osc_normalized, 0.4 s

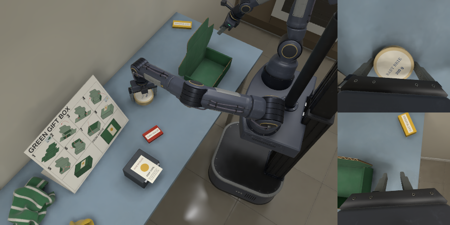R 424 -285 126, 44 1 -90, 3 -100 0, 36. L 656 214 16, 0 0 -100, -74 -67 0, 110. Base. Camera 178 979 1284, 21 -48 -85, -91 -40 0

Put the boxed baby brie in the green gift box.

[0.000, 0.000, 0.000, 0.000, 0.000, 0.000, 0.35, 0.000, 0.000, 0.000, 0.000, 0.000, 0.000, -0.85, 0.000, 0.000, 0.000]
